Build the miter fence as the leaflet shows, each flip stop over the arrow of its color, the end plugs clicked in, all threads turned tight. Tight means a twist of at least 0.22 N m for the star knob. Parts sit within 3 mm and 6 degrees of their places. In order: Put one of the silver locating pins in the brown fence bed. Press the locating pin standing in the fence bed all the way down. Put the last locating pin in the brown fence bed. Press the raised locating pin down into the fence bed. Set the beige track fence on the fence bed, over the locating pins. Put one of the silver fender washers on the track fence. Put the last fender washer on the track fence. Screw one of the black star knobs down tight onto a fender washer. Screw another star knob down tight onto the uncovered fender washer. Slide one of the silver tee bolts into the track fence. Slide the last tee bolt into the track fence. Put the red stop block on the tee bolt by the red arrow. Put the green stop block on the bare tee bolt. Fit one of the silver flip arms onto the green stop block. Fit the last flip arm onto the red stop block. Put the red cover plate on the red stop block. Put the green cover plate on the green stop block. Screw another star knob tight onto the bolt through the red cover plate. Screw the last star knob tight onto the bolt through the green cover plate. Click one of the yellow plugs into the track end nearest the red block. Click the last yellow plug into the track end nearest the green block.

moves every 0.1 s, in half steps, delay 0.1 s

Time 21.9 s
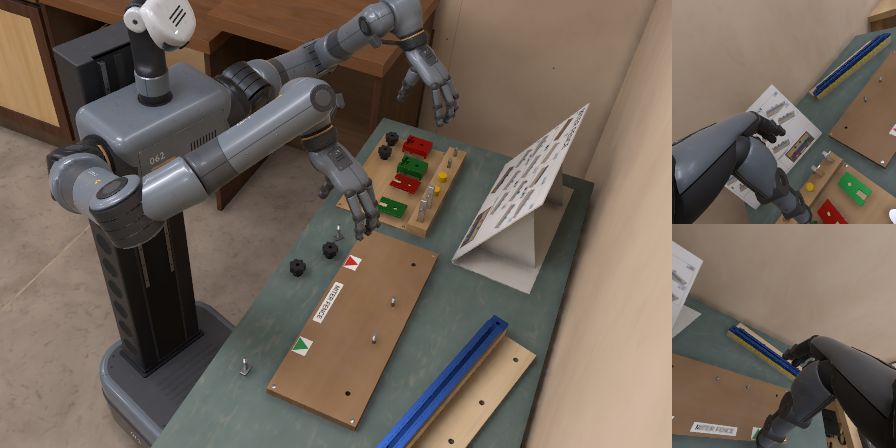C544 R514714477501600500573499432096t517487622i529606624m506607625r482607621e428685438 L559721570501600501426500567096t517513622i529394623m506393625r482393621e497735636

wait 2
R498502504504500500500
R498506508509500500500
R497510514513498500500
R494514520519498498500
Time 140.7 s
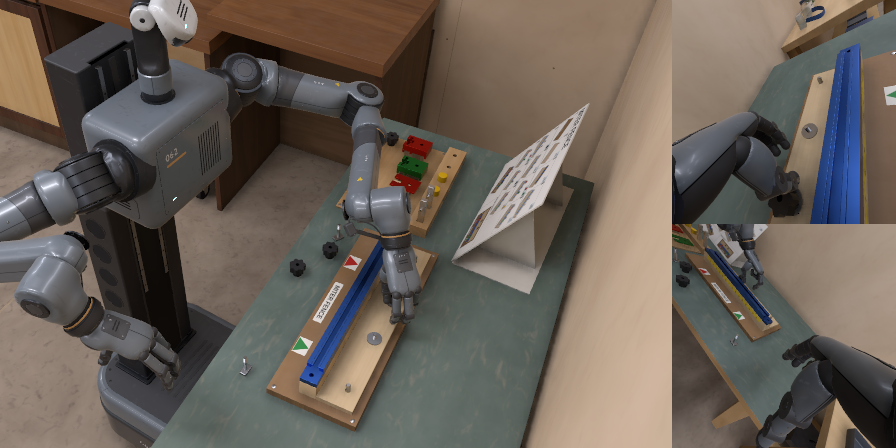C544 R429747412500600499600500491096t517487622i529606623m506607625r482607621e332733453 L546783478500600500464500593037t521476623i526423625m506423624r487460566e526735588

L539504538500490500500t497510501
R504500500 L549504519500490500500t494507500e501490512
L551502493500492500500t493501500
R501502498 L536500469500492500500t494496500
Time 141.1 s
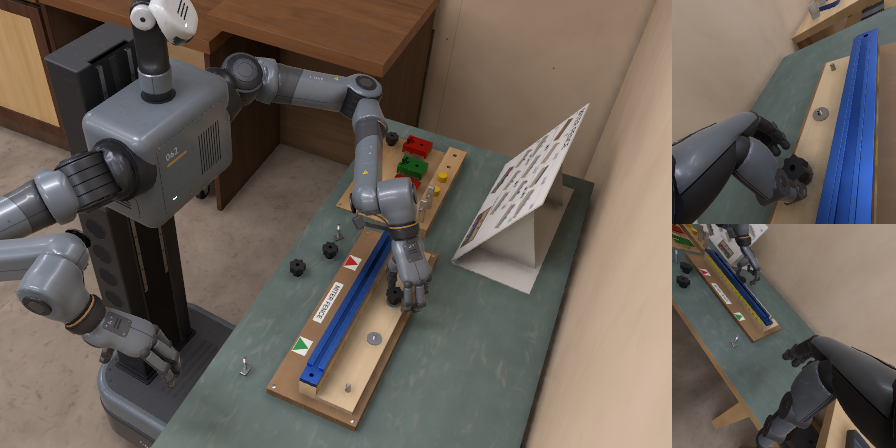C544 R429747413500600499600500491096t517487622i529606623m506607625r482607621e332733453 L553783484500600500457500590053t520492624i526423625m506423624r487460566e525734594

L513498457501492498500t496492500
L491498457501492498500t499491500
R496500500 L469498464498492499500t503489500
L455500479498490499500t507491500
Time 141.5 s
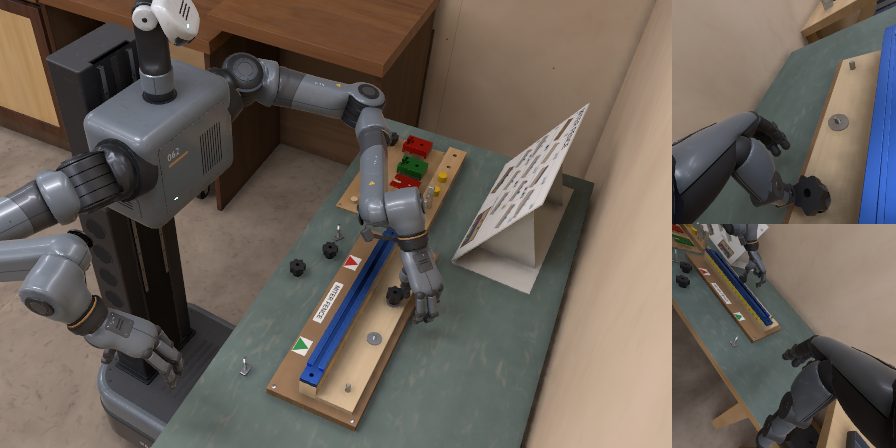C544 R430747413500600499600500491096t517487622i529606623m506607625r482607621e333733453 L557783477500600501452500588047t509486623i526423625m506423624r487460566e526735586

L447502502500490500500t509497500
L457504527500490500500t509505501
R499498502 L481504546500490500500t506510502
L509504552500490500500t502511501
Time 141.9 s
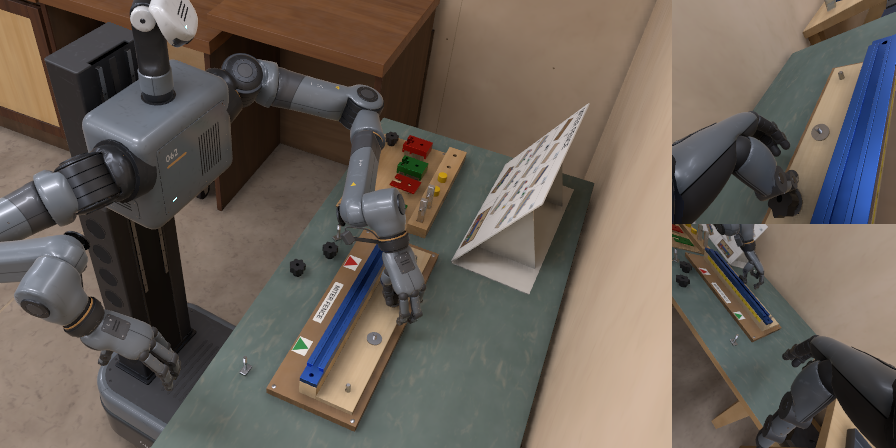C544 R428748412500600500600500491096t517487622i529606623m506607625r482607621e332733453 L547783477501600500447500585036t520475623i526423625m506423624r487460566e525736587

R505498503 L531504545502490501500t498511501
L546506533502490501500t494515501
R504498505 L558506519502488501500t486518502e503490499
L558506505501488498500t480517501
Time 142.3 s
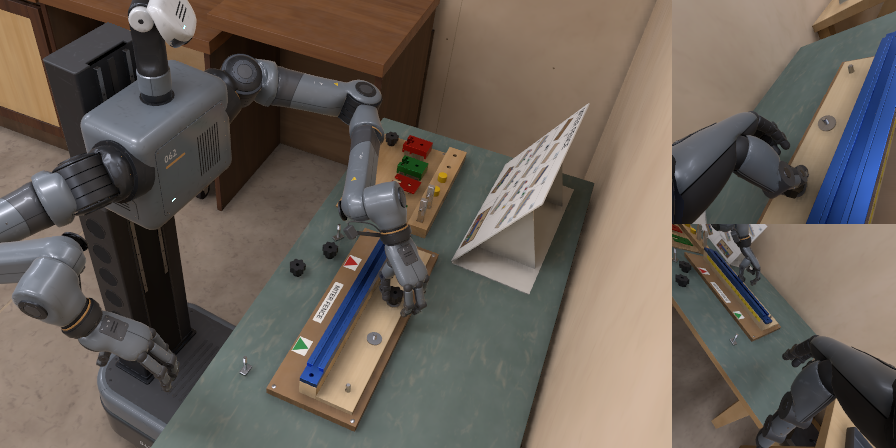C544 R428748411500600500600500490096t517487622i529606623m506607625r482607621e332733453 L551783481499600500441500581039t535478622i526423625m506423624r487460566e525736592

R512496508 L551506493502490496500t475512501
L536508487504492497500t473504500
L515506485501494498500t471495500
L495506493501494498500t472487499
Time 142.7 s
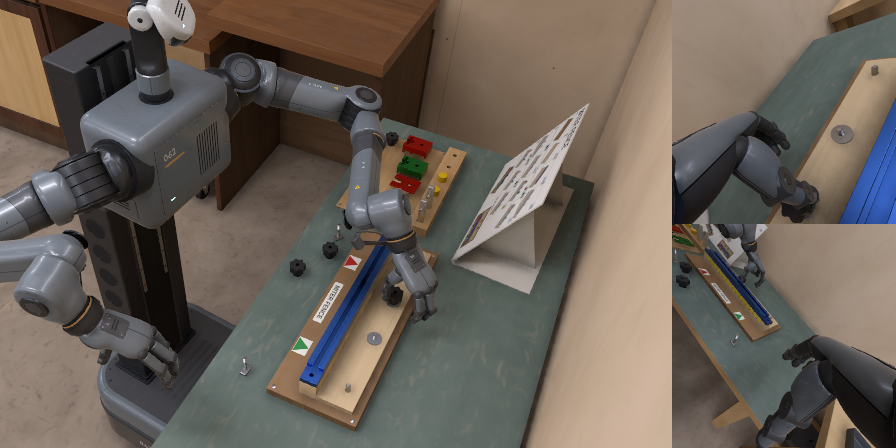C544 R429747412500600499600500491096t517487622i529606623m506607625r482607621e332733453 L554783477499600500433499575063t530502623i526423625m506423624r487460566e526736585

R505500503 L482506509501496498500t476481499
R502500501 L480506526501496498500t482480498
L487506543501496498500t488482498
L496506552501496498500t491488498
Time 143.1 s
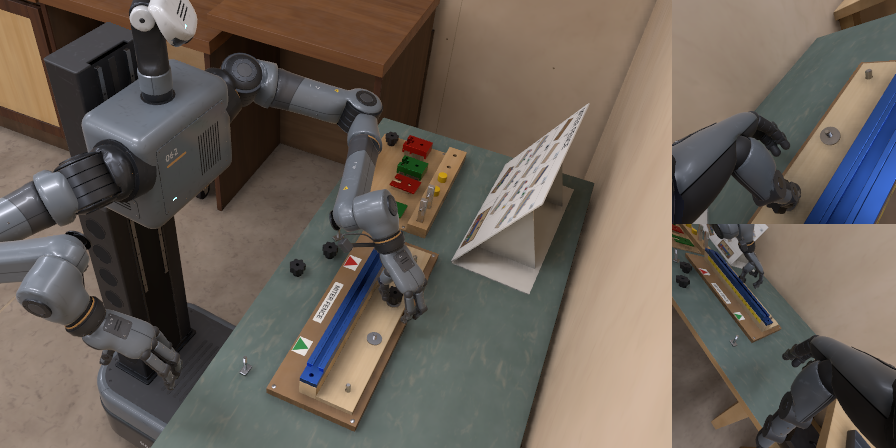C544 R429748412500600499600500491096t517487622i529606623m506607625r482607621e333733453 L548783478500600500429500570045t514485623i526423625m506423624r487460566e525738585

R501498503 L504506554501496498500
L511504544t490502499
R505496507 L513502527502500501500t491502499
R505498503 Lt498502500
